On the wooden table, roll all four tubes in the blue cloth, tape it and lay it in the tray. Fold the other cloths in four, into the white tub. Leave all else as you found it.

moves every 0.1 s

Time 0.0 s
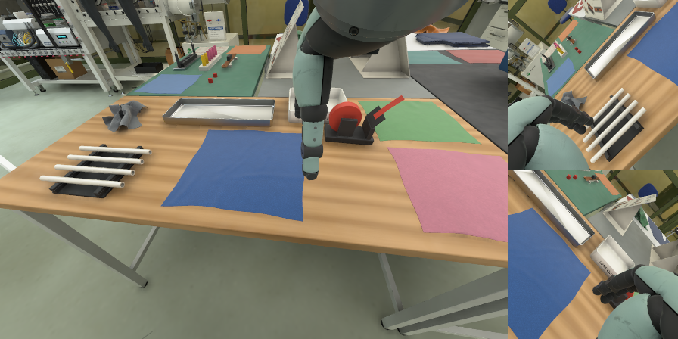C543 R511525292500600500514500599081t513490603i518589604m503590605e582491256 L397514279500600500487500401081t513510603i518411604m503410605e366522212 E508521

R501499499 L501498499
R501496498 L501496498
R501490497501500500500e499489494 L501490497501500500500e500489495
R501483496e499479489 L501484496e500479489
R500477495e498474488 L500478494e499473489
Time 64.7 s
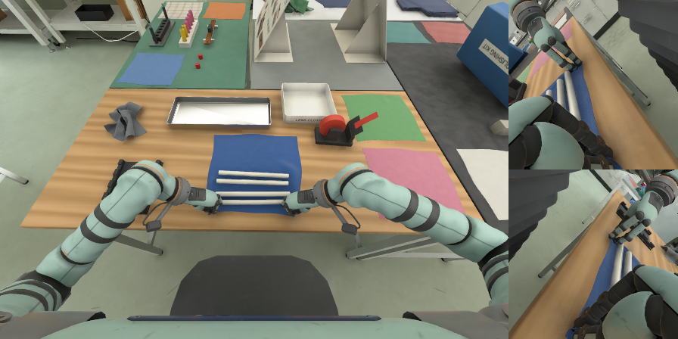C558 R525628295495600500401495514000t512532605i518540605m504541606e615592259 L471627297505600500401505486000t512469605i518459605m503460606e396607248 E500552

Rt504532484i497482490m501488493 Lt504471486i497518490m502511493
Lt504470485i496519490
Rt504531485 Li495517491
R500499499 L500499499i496518490
R500498500 L500498500499500500500
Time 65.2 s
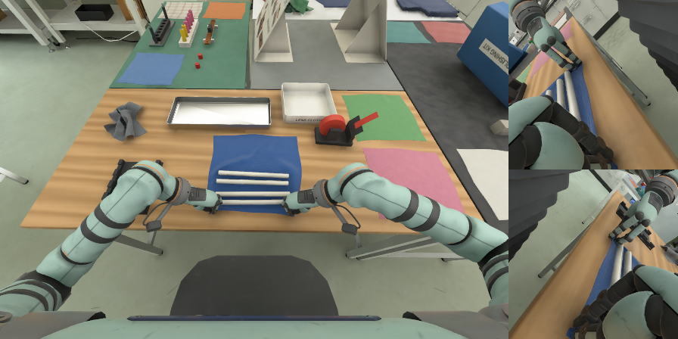C558 R525627294495600500401495514000t512533605i519540605m504541606e615592259 L471627297505600500401505486000t511467605i519460605m502461606e396607248 E500552

R500494500498500500500 L500494501498500500500
R500490501497500500500 L500491501497500500500
R500489504496500500500 L500490503496500500500
R500489507495500500500 L500489507496500500500
R500491509495500500500 L501490510495500500500e502495518
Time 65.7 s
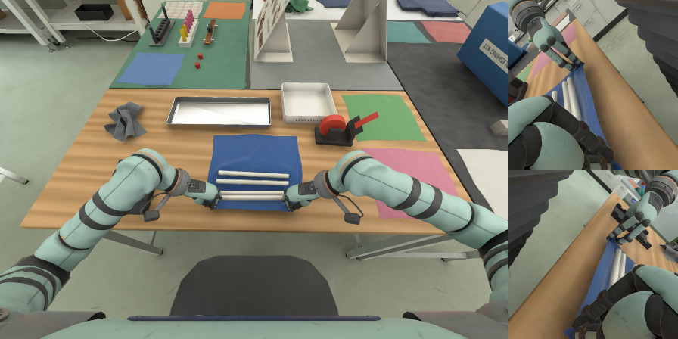C559 R525623297495600493401496515000t512533605i519540605m504541606e615588264 L471623299505600493401504486000t511467605i518460605m502461606e394604254 E500552

R501492510495500500500 L501492510495500500500
R501493510495500500500 L500493510495500500500
R500494510496500500500 L500494510496500500500
R500495508497500500500 L500495508497500500500
R500495506497500500500 L500496505497500500500
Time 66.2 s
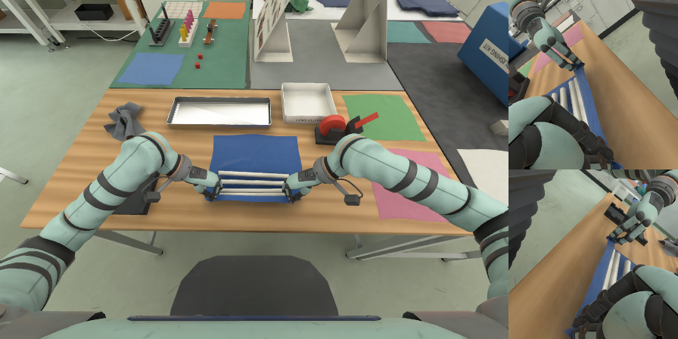C559 R526620302495599485401497515000t512533605i518540605m504541606e613585270 L471620304505599485401503486000t511467605i518461605m502461606e395601262 E500552

R500496503 L500496503
R500498502 L500497502
R500498500500500500500
hold
R500499499
hold
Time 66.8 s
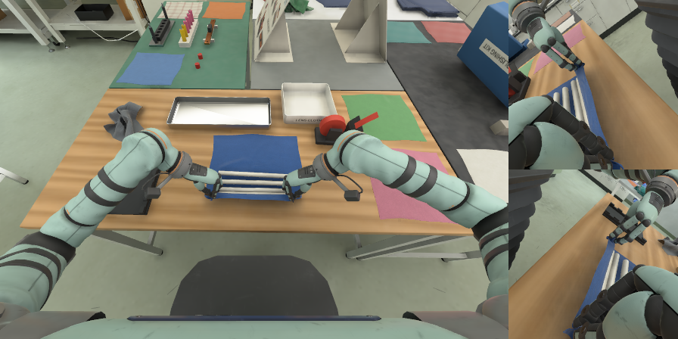C559 R526620303495598484401497515000t512533605i518540605m504541606e613584271 L471620305505599484401502486000t511467605i518461605m502461606e395600264 E500552

L500499499499500500500
hold
R500499500499500500500 L500499501
R500499502 L500499502499500500500
R500498505498500500500 L500498504498500500500
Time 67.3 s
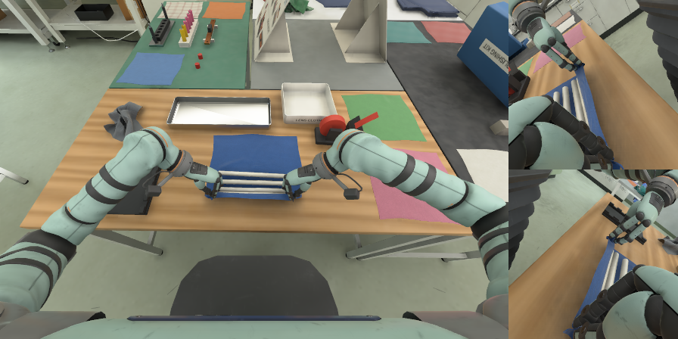C559 R526620304495598482401497515000t512533605i518540605m504541606e613584272 L471620306505598482401502486000t511467605i518461605m502461606e396600265 E500552

R500498507496500500500 L500498507497500500500
R500499510495500500500 L500499510496500500500
R500499511495500500500 L501499511495500500500
R500499511495500500500 L501499511495500500500
R501499511495500500500 L500499511495500500500
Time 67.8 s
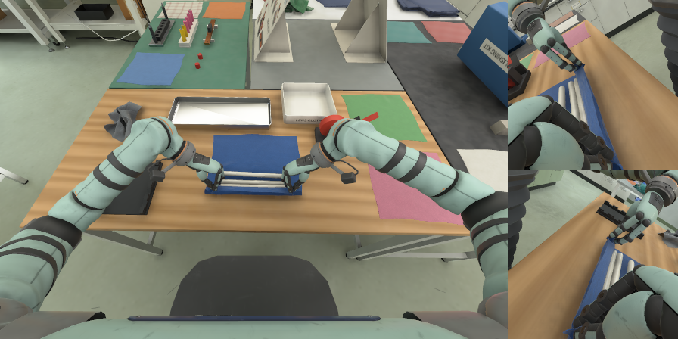C559 R526620310495596472401499515000t512533605i518540605m504541606e610583276 L472620312505596473401501486000t511467605i518461605m502461606e397598271 E500552

R501499511495500500500 L500499512495499500500
R500499511495500500500 L500499512495499500500
R500499511496500500500 L500499511495500500500
R500500511496500500500 L500499511496500500500e509499511
R500500511496500500500 L500500511496500500500
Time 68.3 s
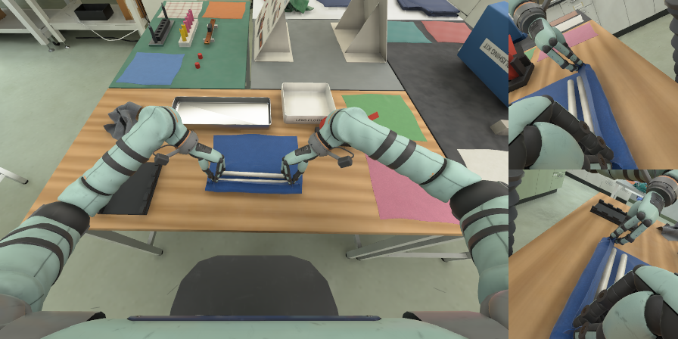C559 R526620316494593463401500515000t512533605i518540605m504541606e606582281 L472620318505593463401499485000t511467605i518461605m502461606e401595277 E500552

R501500511496501500500 L500500510496500500500
R501500511497501499500 L500500511497500500500
R500500511497500500500 L500501511497500500500
R500500510497500500500 L501500510497500500500
R500500509497500500500 L500500509497500500500
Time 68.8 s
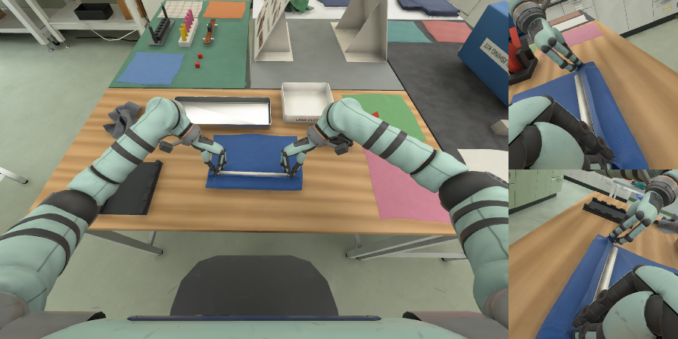C559 R526621322494590457401501515000t512533605i518540605m504541607e602581286 L472621324505590457401498486000t511467605i518461604m502461606e405593283 E500552

R500500507497500500500 L500500507497500500500
R500500506498500500500 L500500506498499500500
R501499504499500499500 L500499504499499500500
hold
R500499500500500500500 L500498500
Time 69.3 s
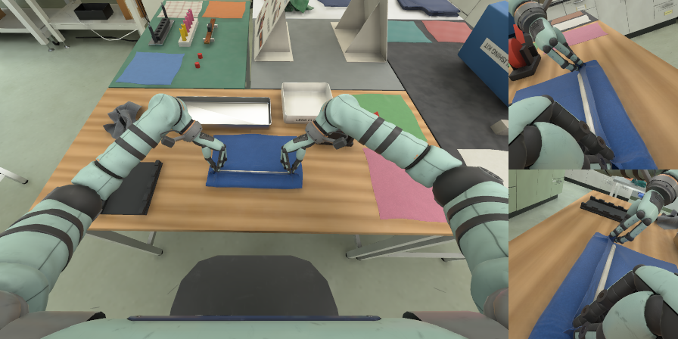C559 R527621325495589454401502515000t512533605i518540605m504541607e600580288 L472621327505589454401498485000t511467605i518461604m502461606e407592285 E500552

hold
hold
R500498500 L500499500
R500498501499500500500 L500499501499500500500
R500499503 L500499503
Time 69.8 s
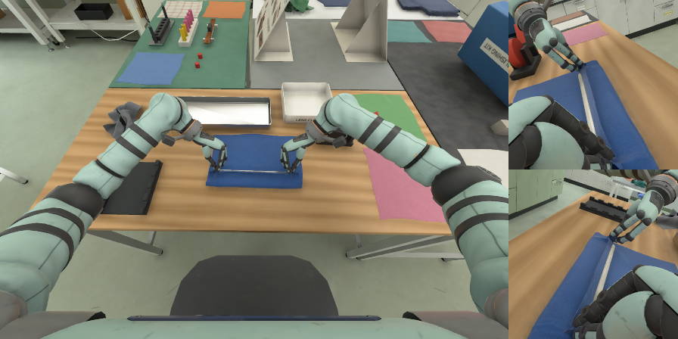C559 R527621325495588453401502515000t512533605i518540605m504541607e599580288 L472621328505588453401498485000t511467605i518461604m502461606e407591286 E500552

R500500505 L500500505
R500500507 L500500507
R500500507499500500500 L500500507499500500500
R500500507 L500500507
R500500508 L500500508
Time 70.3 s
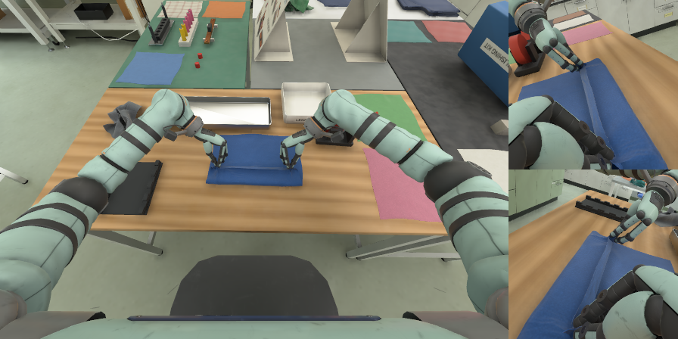C559 R527622330495588452401502515000t512533605i518540605m504541607e596580291 L472622332505588452401498485000t511467605i518461604m502461606e410590288 E500552

R500500508500500500500 L500500508499500500500
R500500508499500500500 L500501508
R500501507 L500501508
R500502507 L500502506
R500503505 L500503505
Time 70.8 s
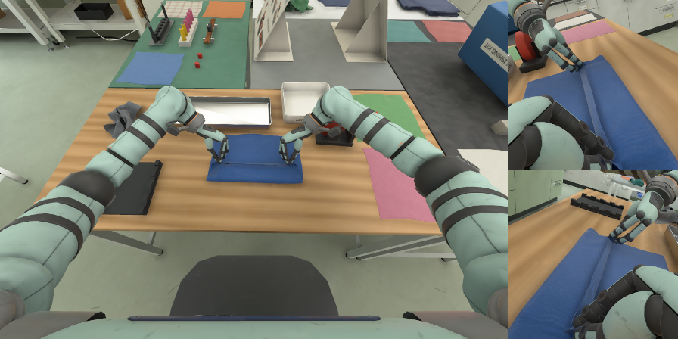C559 R527623334495587451401502515000t512533605i518540605m504541607e592580293 L472624336505587451401498485000t511467605i518461604m502461606e413589291 E500552

R500504503502500500500 L500503504502500501500
R500504502 L500503502
R500503500502500500500 L500503500502500500500
R500501499 L500502499
L500500499501500500500
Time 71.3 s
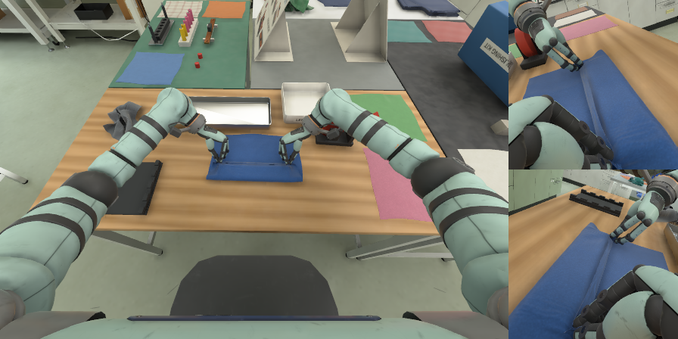C559 R527626335495588453401502515000t512533605i518540605m504541607e591581293 L472626338505588453401498485000t511467605i518461604m502461606e415589292 E500552

R500499500
hold
hold
hold
hold
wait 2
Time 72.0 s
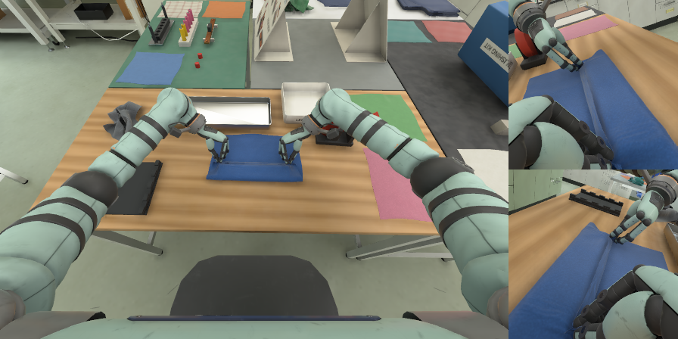C559 R527626336495588454401502515000t512533605i518540605m504541607e591581293 L472626338505588454401498485000t511467605i518461604m502460606e415589292 E500552

hold
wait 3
R501499499t504528486i497484491m501489493 L499499499t505473487i497515492m502509495
R502499499t503516493i498495497m500498497 L498499499t504485493i499505497m501500497
R503498499t501497498i500510500m500511500 L497499499t502503499i500489501m500487501
R503498499t501488500i500516501m500514500 L497499499t502512500i500484502m500484500
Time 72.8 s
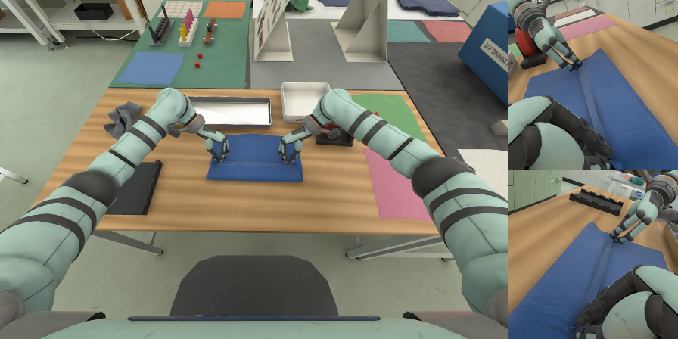C559 R528626336495588454401502515000t511534604i518545605m503546606e591581293 L472626338505588454401498485000t511466604i519457605m503454606e414589291 E500552

R503499499t502485500i500517500m501513499 L497499499t502515500i499481500m501484499
R502499499m500510499 L497498499i498484499m501491499
R502498499t500495500i500505500m500505499 L498498499t500505500i499493499
R502498499i500501500m500502500 L498498499i500499500m500500501
Ri500499500 Lm500501500
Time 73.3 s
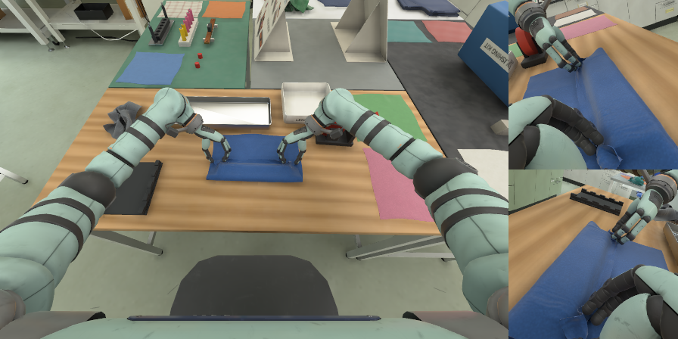C559 R529626336495588454401502515025t513520604i518559605m503558605e592580293 L470626338505588454401498485026t513480604i517441605m504442606e414589291 E500552

Ri500499500 L499499499i500502500
hold
Li500501500
R500498499t500497500i500503500m500503500 L500498499i500499500
R501496499501500500500t500492500i500509500m500509500 L500496500501500500500t500502500i500497500m500498500
R501492500502500500500t500491500i500509500m500509500 L500492500502500500500t500506500i500493500m500493500
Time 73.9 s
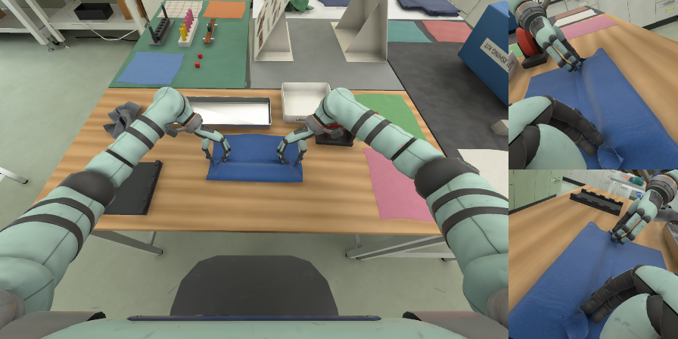C559 R529625336495589454401502515034t513516605i518563605m503563605e592580293 L470625338505589454401498485027t512480604i518440605m504442605e413589291 E500552

R500487500504500500500m500507500 L500487500504500500500t500509500i500492500m500490500
R500483500506500500500 L500483500506500500500
R497482495509500500500 L503482495509501500500
R492485490512500499500 L507484490511502500500
R488491485512499499500 L511490484512503500500
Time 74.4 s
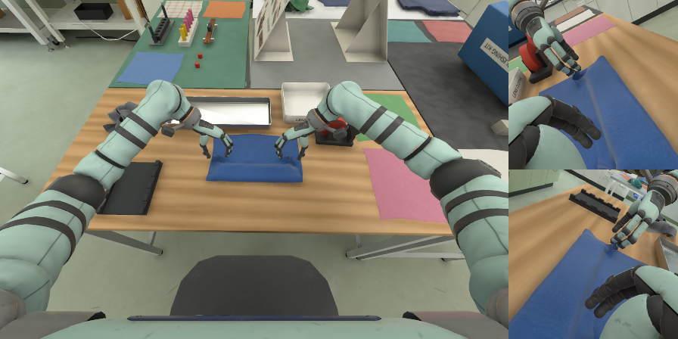C559 R527618334496595470401500515043t512511604i518567605m503568605e598578291 L472618336504595469401500487043t512488604i518433605m504433605e409588289 E500552

R486496481512499499500 L514496480512504500500e498514487
R484498480512498500500 L514499479512504500500e500516486
R484499480511498500500 L514499479511503499500
R486499481510499500500 L514499480510503499500
R487499482510499499500 L512499482510503500500
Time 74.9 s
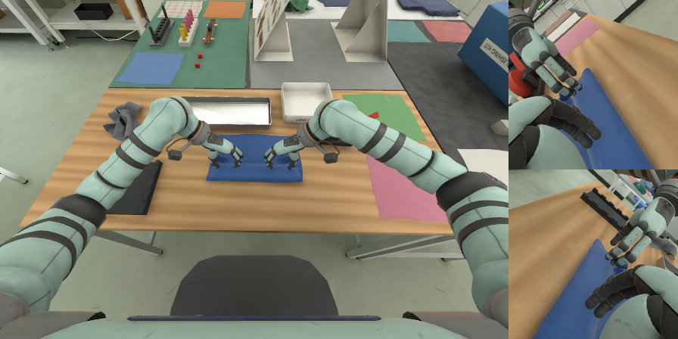C559 R519618325498600491401499512044t512511605i518567605m503568605e601581286 L480618326503600491400502494043t512488604i518433605m504432605e408596282 E500552

R489499485508499499500 L510499485508503500500
R492499489506499500500 L508499488506502500500
R494499492504499500500 L505499492504501500500
R496499495502500500500 L503499495
L502499497501500500500
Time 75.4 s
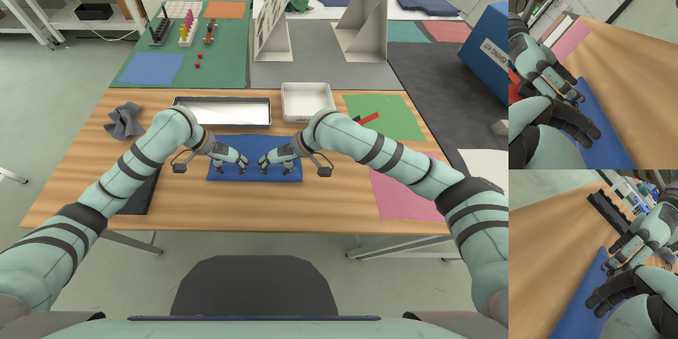C559 R515618321498600500401498511044t512511605i518567605m503568605e601584284 L483618322502600500400502496043t512488604i518433605m504432605e408599279 E500552

R500498498
hold
R500499499
hold
R500500499 L499500499
R500501499 L499501499
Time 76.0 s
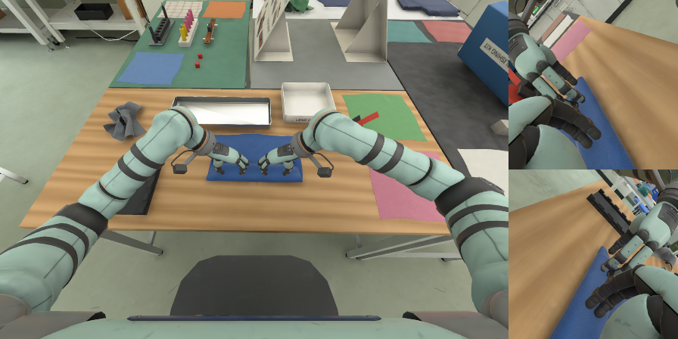C559 R515618321498600500401498511044t512511605i518567605m503568605e601584284 L483618322502600500400502496043t512488604i518433605m504432605e408599278 E500552

R500503499e497506497 L500503500
R500505499 L500505500
R500506500 L500506499
R500507500 L500507499
R500506499 L500506499
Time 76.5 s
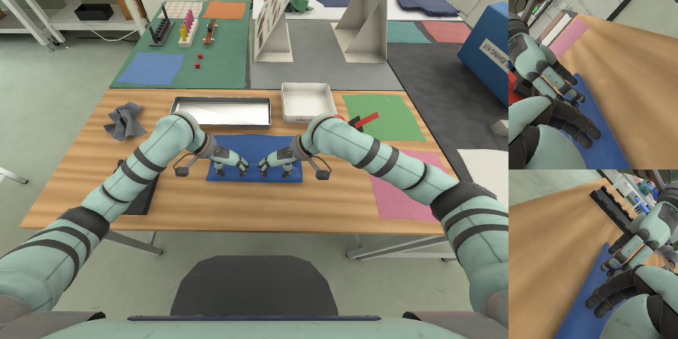C559 R515622321498600500401498511044t512511605i518567605m503568605e600587283 L483622322502600500400502496043t512488604i518433605m504432605e408601277 E500552

R500504499 L500504499
R500502499 L500502499
L500501499
hold
hold
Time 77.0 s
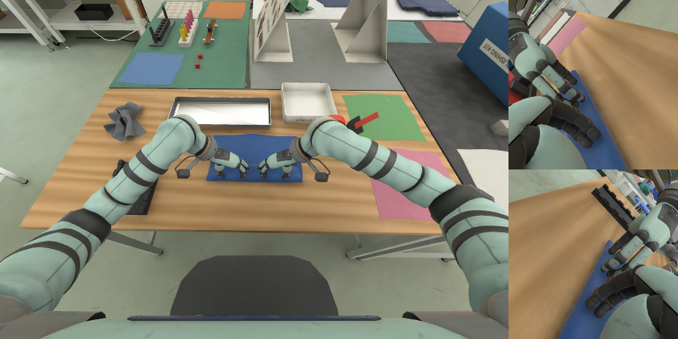C559 R515623321498600500401498511044t512511605i518567605m503568605e600588282 L483624322502600500400502496043t512488604i518433605m504432605e409602276 E500552

hold
R499500499 L500499499
R499501499 L500500499
R500501499 Le504503499
L500500499
Lt500501500
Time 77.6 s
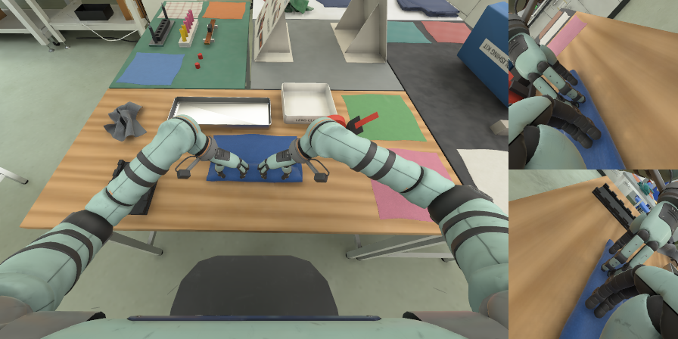C559 R515624321498600500401498511043t513511604i518567605m503568605e600588282 L483624322502600500400502496043t512488604i518433605m504432605e410603276 E500552

hold
Rt500499500
hold
R500499500 L499500500
R500499501 L499500501t501501501
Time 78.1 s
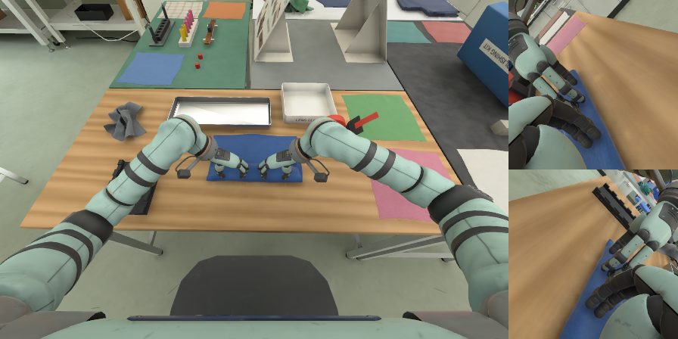C559 R515624321498600500401499511044t513511604i518567605m503568605e600588282 L483624323502600500400502496043t512489604i518433605m504432605e410602276 E500552

R500500502 L500500502
R500500504t500499500 L500501504
R500500505 L500501506
R500500507 L500501507
R500500508 L500502508t498502500
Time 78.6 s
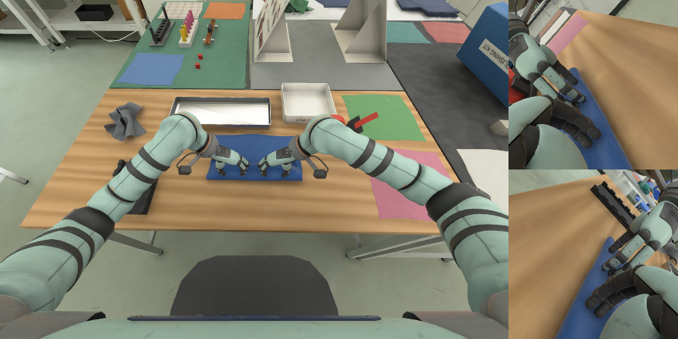C558 R515624324499600500401499511044t513511604i518567605m503568605e599587284 L483624325502600500400502496043t514489605i518433605m504432605e411602278 E500552

R500500507 L500501508
R500500507 L500501507
R500499507 L499500507t499501500
R500499508 L499500507
R500499508t499499500 L500500508t498501499
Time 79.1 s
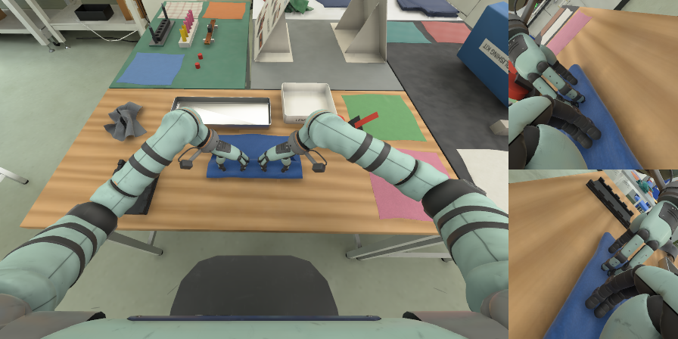C559 R515624328499600500401499511044t513511604i518567605m503568605e597587285 L483624330502600500400502496044t513490605i518433605m504432605e412601280 E500552

R500499507 L500500508
R500499506 L500500507t498500499
R500499505 L500500506t498500500
R501499504 L500500504
R501499503 L500500503
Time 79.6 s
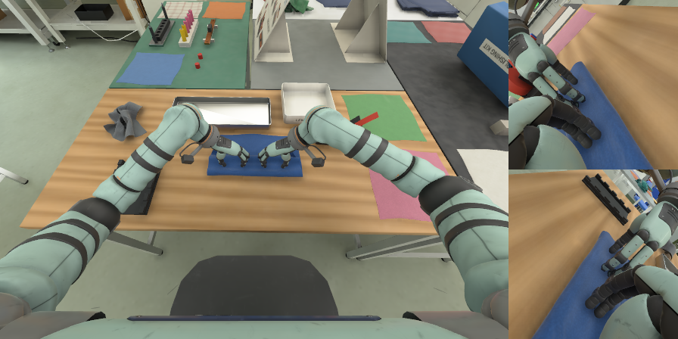C559 R515624332498600500401498511044t513511604i518567605m503568605e596586287 L483624333502600500400502496044t513490604i518433605m504432605e413600282 E500552

R500499502t498500500 L500500502t498499500
L500500501
hold
Lt498499501
hold
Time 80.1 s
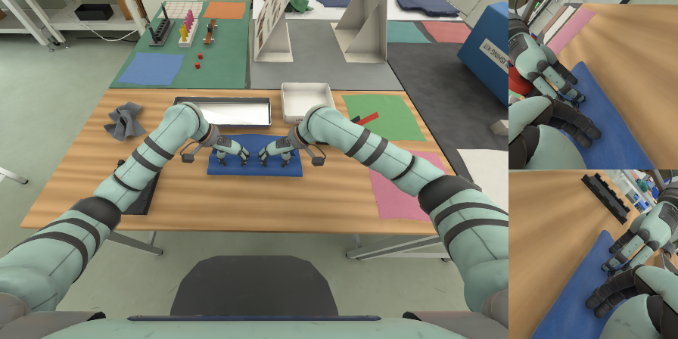C559 R515624332498600500401498511044t513510604i518567605m503568605e596586287 L484624334502600500400502496044t513490604i518433605m503432605e414599282 E500552

hold
Lt499499500
hold
hold
R500500501 L500500501
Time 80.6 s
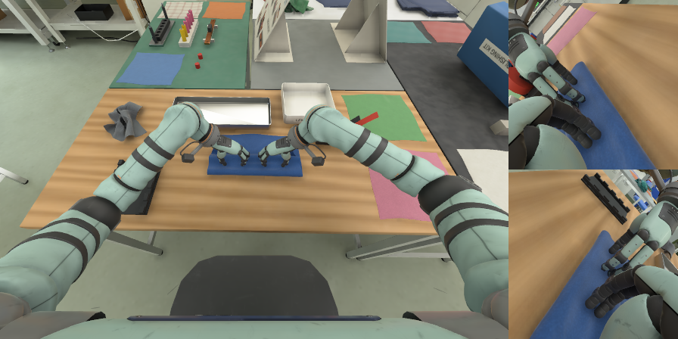C559 R515624332498600500401498511044t512510604i518567605m503568605e596586287 L484624334502600500400502496044t512489605i518433605m504432605e414599282 E500552

R500500502 L500500502
R500499503 L500500503
R500499505t500501500 L500500505t500499499
R500499506 L500500507
R500499507 L500500508
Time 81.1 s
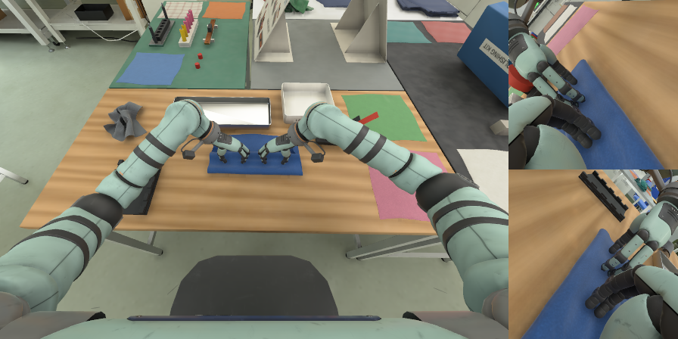C559 R516624335498600500401498511045t512510604i518567605m503568605e595586288 L484624337502600500400502496044t513489604i518433605m504432605e415599284 E500552

R500499507 L500499508
R500499507t500502501 L500499507
R500499508 L500499507
R500499508 L500499507
R500499507 L501499507t499499501
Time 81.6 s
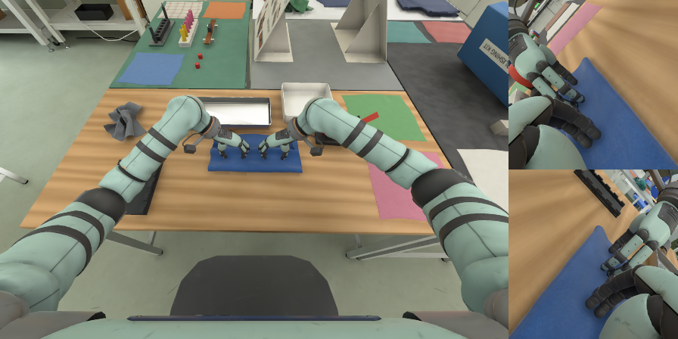C559 R516624340498600500401499511044t513511605i518567605m503568605e593585290 L484624341502600500400502496044t513489604i518433605m504432605e417597286 E500552

R501499506 L501499507
R500499504t499501499 L500499505
R500499503 L500499504t500499500
R500499502
R499499501 L500500501
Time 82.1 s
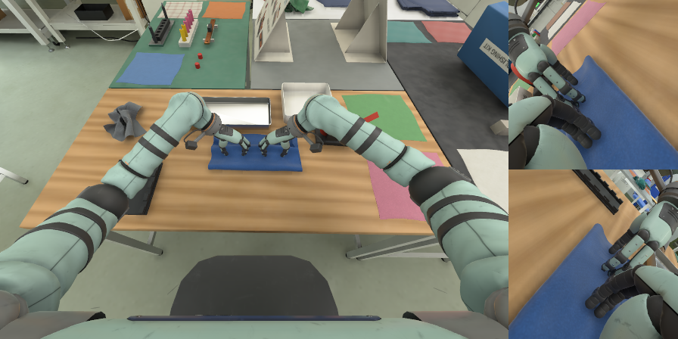C559 R516624342498600500401498511043t513512605i518567605m503568605e591584291 L484624343502600500400502496043t513489605i518433605m504432605e418596288 E500552

hold
Rt499500500
L499499499
Lt499500500
Rt499499500
hold
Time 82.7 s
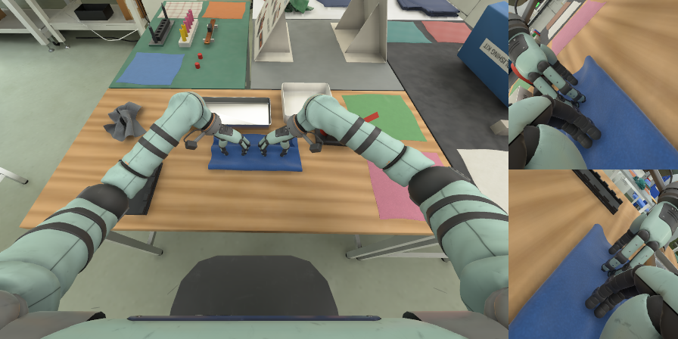C559 R516624342498600500401498511043t512512604i518567605m503568605e591584291 L484624344502600500400502496043t513488605i518433605m504432605e418596288 E500552

R500497499 L500498499t499501500
R500495499t500499500 L500496499
R500491500 L500491500
R500486502 L500486502t500501500e503496505
R500487507 L500487507
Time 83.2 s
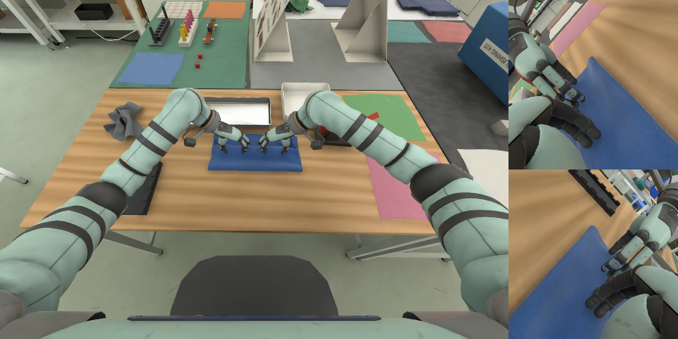C559 R516621343498600500401498511044t512511604i518567605m503568605e592583292 L484621344502600500400502496043t512489605i518433605m504432605e418595289 E500552

R501491514 L500491514
R501495519 L501495520
R501498521 L501498521
R501499520 L501499520
R500498518 L500499518
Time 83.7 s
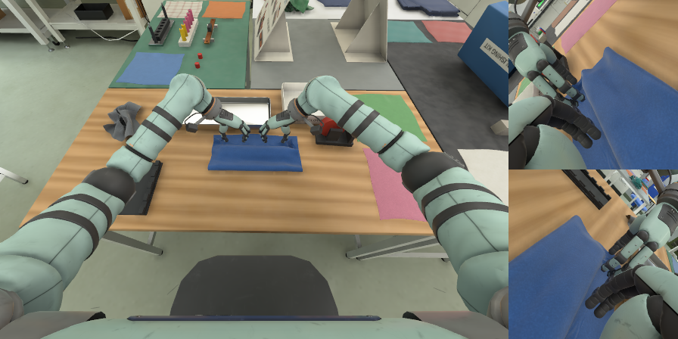C559 R516619353498600499401498511044t512511604i518567605m503568605e586579296 L484619354502600499400502497044t512489605i518433605m504432605e424589295 E500552

R500500514 L500500513
R500503509 L500502508
R500504504 L500504504
R500503501 L500503501
R500502499 L500501499
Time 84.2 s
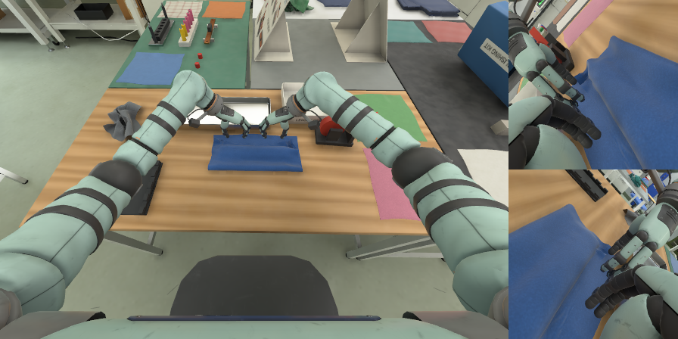C559 R516621358498600500401498511044t512511604i518567605m503568605e582579298 L484621359502600500400502497044t512489605i518433605m504432605e427587297 E500552

hold
hold
hold
R500499499 L500499499
R500500499 L500501499
R500503498 L500503498
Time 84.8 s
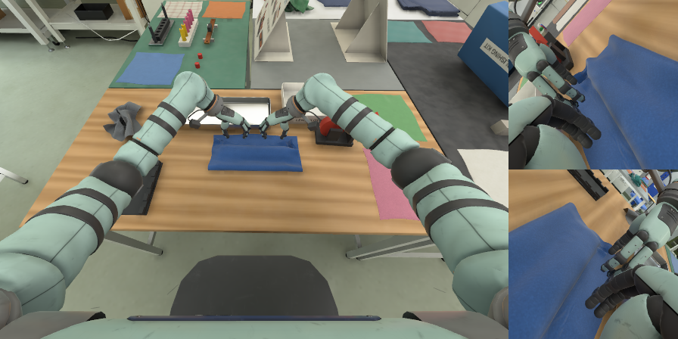C559 R516622358498600500401498511044t512511604i518567605m503568605e582579298 L484622359502600500400502496044t512489605i518433605m504432605e428587297 E500552

R500505498 L500505498
R500507498 L500506498
R500507497 L499507497
R500505495 L499506495
R500503492 L500503492
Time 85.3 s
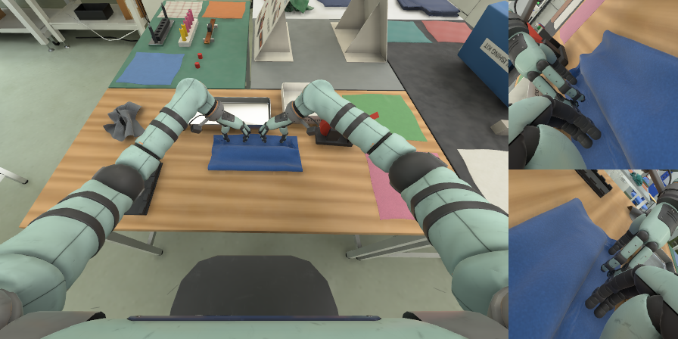C559 R516626357498600500401498511044t512511604i518567605m503568605e581582297 L484626358502600500400502496044t512489605i518433605m504432605e428589295 E500552

R500501490 L500500490
R500499490 L499499489
R499498489 L499499489
R499499489 L500498489
R500499489 L500498489i500499501
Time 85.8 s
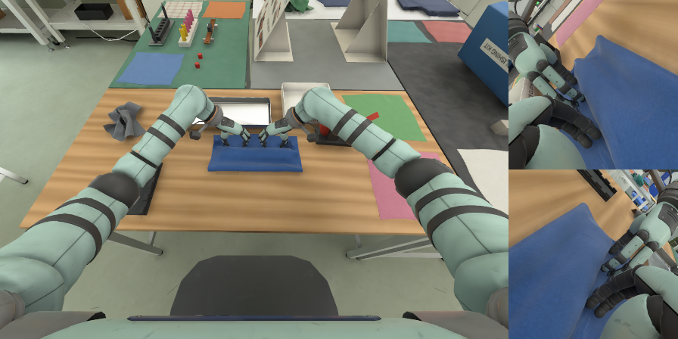C559 R516627352498600500401498511044t512511604i518567605m503568605e585583294 L484627353502600500400502496044t512489605i517433605m504432605e424593292 E500552

R500498489 L500498489
R500498489 L499499489
R499499489 L499499489
R499499490 L500498489
R500498490 L500498490
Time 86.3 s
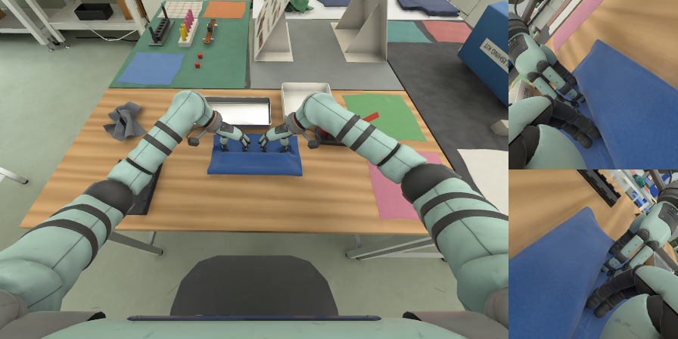C559 R516627347498600500401498511044t512511604i518567605m503568605e588585292 L484627348502600500400502496044t512489605i517432606m504432605e421595289 E500552

R500498489 L500499490
R500499489 L499499489i500500499
R500499489 L499498489
R499498489 L500498489
R499498489 L500499489
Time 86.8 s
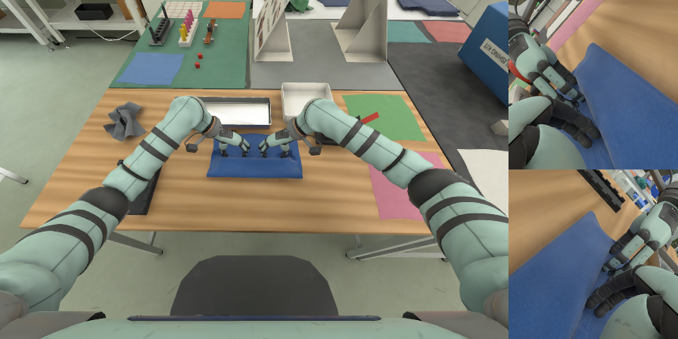C559 R516627341498600500401498511044t512511604i518567605m503568605e591586290 L484626342502600500400502496044t512489605i517432605m504432605e418597286 E500552

R500499490 L499499489e499505495
R500499490 L499498490
R499498491 L500498491i501500501
R500498493 L500499493
R500499494 L500499494
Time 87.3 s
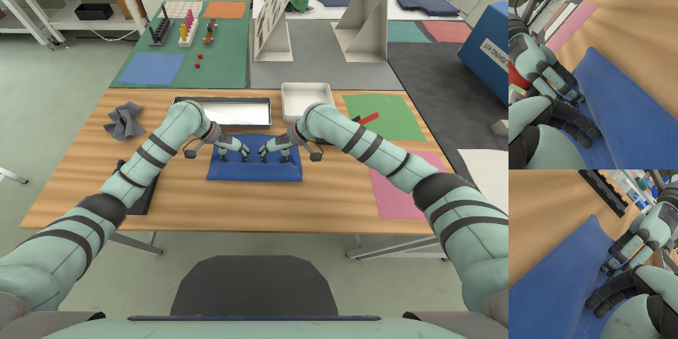C559 R516626337498600500401498511044t512511604i518567605m503568605e594586288 L484626338502600500400502496045t512489605i518432606m504432605e416599283 E500552

R500499495 Li500501500
L500499497
hold
hold
hold
R499498497 L499498498
